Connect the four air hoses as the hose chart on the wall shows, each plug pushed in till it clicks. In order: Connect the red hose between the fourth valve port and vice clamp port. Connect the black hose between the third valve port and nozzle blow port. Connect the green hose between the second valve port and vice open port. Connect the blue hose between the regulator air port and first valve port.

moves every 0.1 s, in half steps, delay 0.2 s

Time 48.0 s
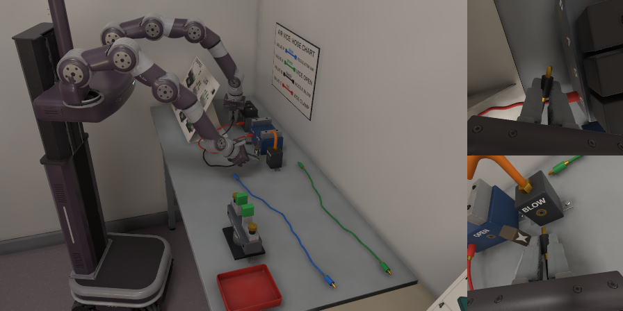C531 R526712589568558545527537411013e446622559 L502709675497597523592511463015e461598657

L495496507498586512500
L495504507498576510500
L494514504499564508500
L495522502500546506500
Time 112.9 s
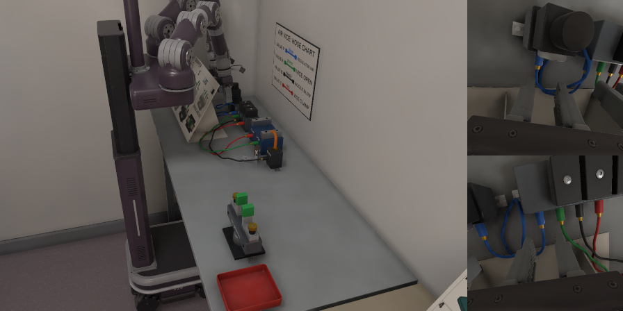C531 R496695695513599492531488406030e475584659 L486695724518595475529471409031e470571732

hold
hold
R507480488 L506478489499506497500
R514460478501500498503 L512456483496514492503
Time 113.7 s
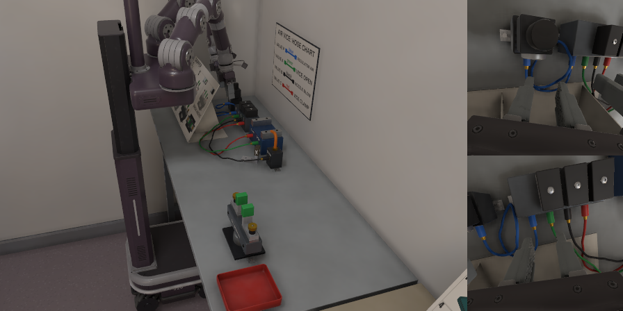C531 R502683688514599493531489405033e477573654 L491681719522592467509465407034e468561727

R539424433 L520408452486546480500
R537428426 L512412449486548480500
R531436420 L502418448485550482500
R527442412497500501505 L492424446485554484505
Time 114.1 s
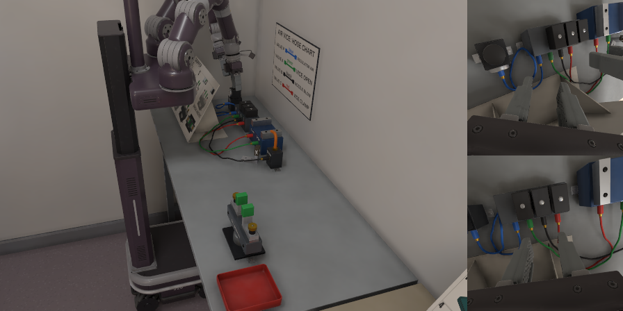C531 R508669677514599493531489406037e480558643 L494664711522586454478459412038e464550719

R521452406 L481432446483556488500
R516460402 L472442447483558489500
R510472397 L460454452484560492500
R503482397 L452466457483560494500
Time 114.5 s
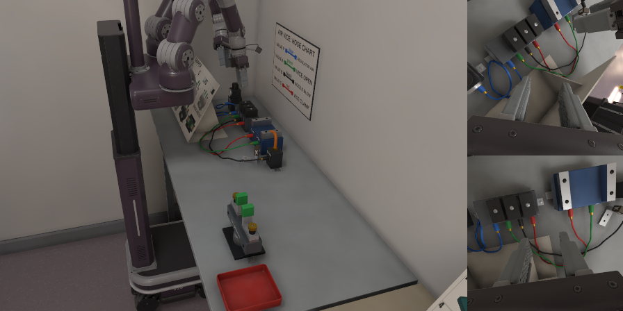C531 R513659655514599493531489406042e482546629 L490649699507578438439454436043e461544713

R495492407 L452482468486552497500
R492496423 L457496478489542500500
R493498442 L465504485491532501500
R495500460 L474508490493522502500
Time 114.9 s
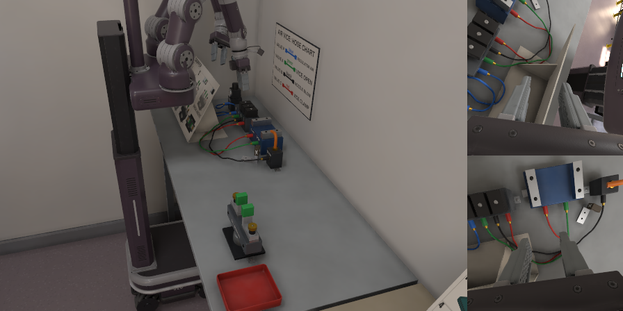C531 R512657638514599492531489406042e481540619 L481646693486572433420451464043e463544711

R497500478 L485506495497512501500
hold
R497498497
hold
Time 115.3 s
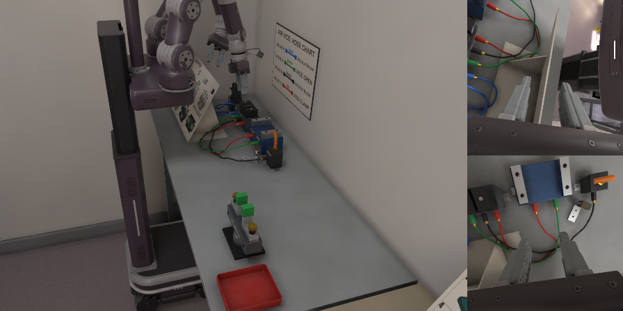C531 R512657634513599492531488406042e481539616 L478648693480571432418450471043e465545711

Re494506494 L497500497e495506496
L489512494
L478528490
L469544487
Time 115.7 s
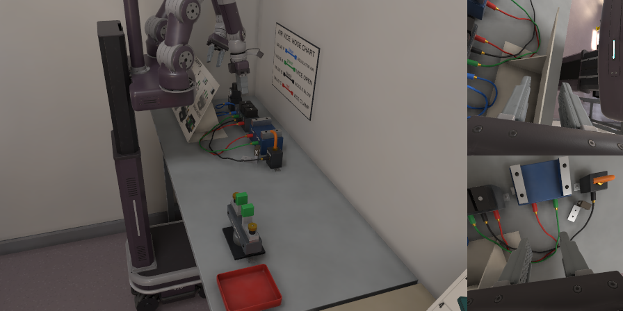C531 R512657634514599492531488406042e480540615 L477649692480571432418450471043e464547711

L462556486
L466552488
L472540490502502501500
L481524493
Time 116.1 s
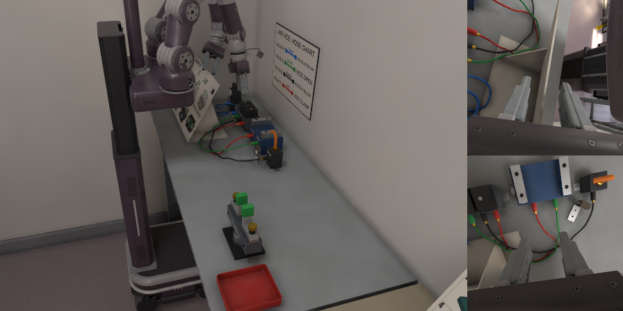C531 R512657634514599492531488406042e480540615 L470660690480571432418450472043e467552716

L488514493
hold
hold
hold
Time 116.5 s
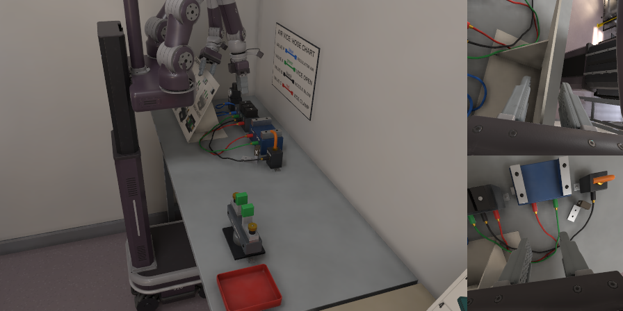C531 R512657634514599492531488406042e480540615 L468663689480571433418450472043e468555718

L498498499500500500460
L498498499500500500460
L499498497500500500460
hold
hold
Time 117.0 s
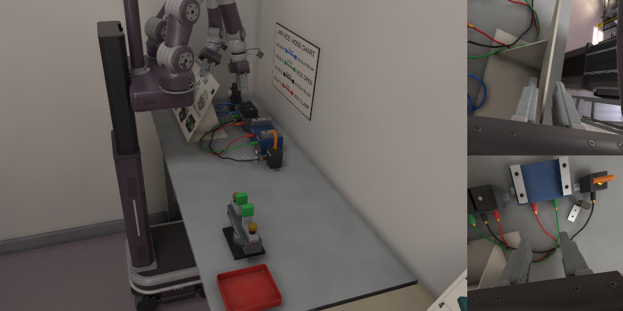C531 R512657634514599492531488406042e480540615 L468663690480571433418450472007e468555718

hold
L501498496
L504498495
L507496492501502498500
L507496492
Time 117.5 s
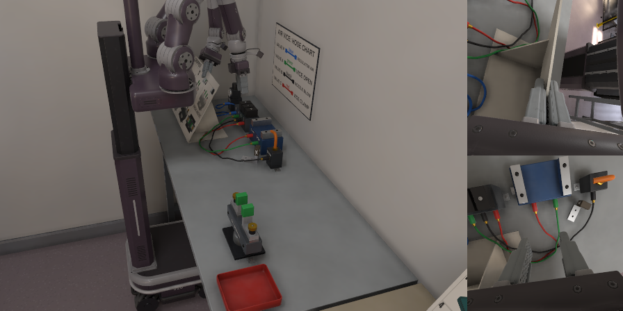C531 R512657634514599492531488406042e480540615 L469663689479571432418450472007e469555718

L512496490500504500500
L517496487500504500500
L521496484500506500500
L521498484498508499500
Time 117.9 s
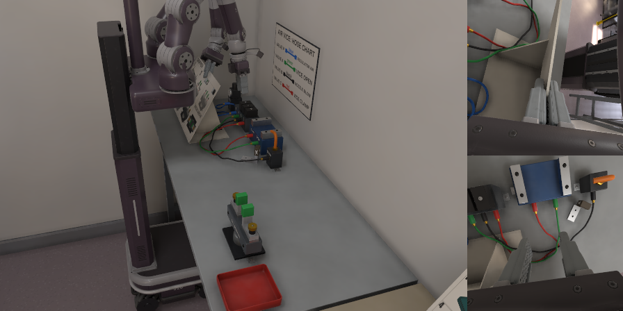C531 R512657634514599492531488406042e480540615 L471663688477571433417450475007e471555715

L518498485499506497500
L512498490
L509498493501502498500
L506500494
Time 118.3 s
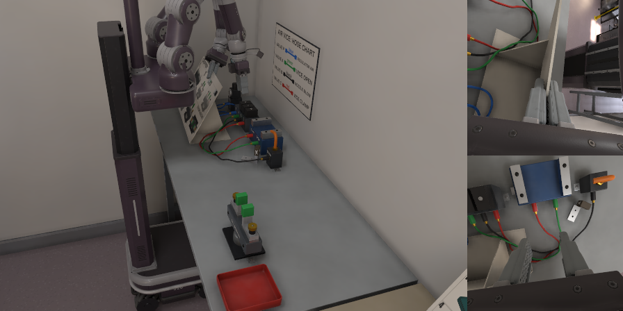C531 R512657634514599492531488406042e480540615 L475663685474571434416450478007e474555712

L505500493
hold
hold
hold
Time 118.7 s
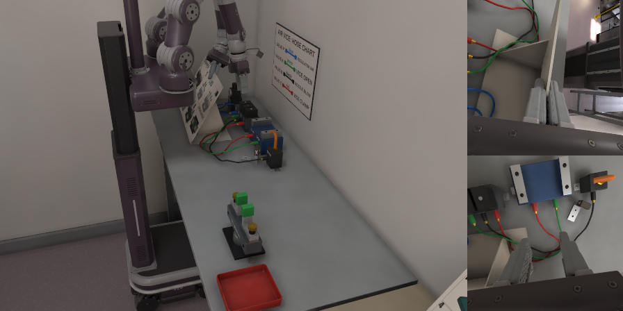C531 R512657634514599492531488406042e480540615 L476663685474571435416450479007e475556711

L499498497500500500537
hold
hold
hold
L503490499
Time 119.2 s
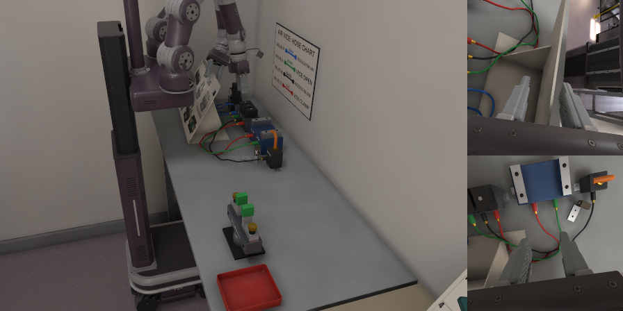C531 R512657634513599492531488406042e480540615 L476663685474571435416450479044e475556711

L512474502
R499500497500500500505 L522454504500500500503
L532438505
R499498497500500500518 L534426506500500500519
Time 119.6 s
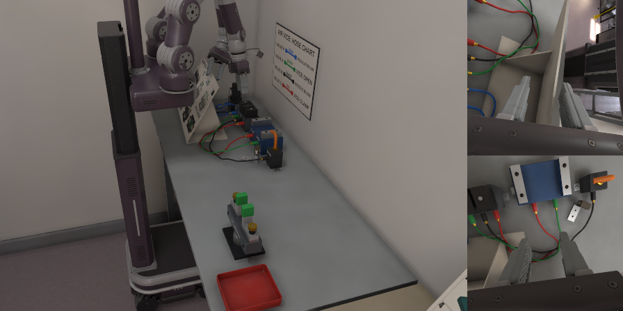C531 R512657634513599491531488406047e480540615 L479658685474571435416450479046e473553709

L532416505
R498498499501500498519 L526418505498500499519
L518428504
R496498499500500500510 L510444502498500499510
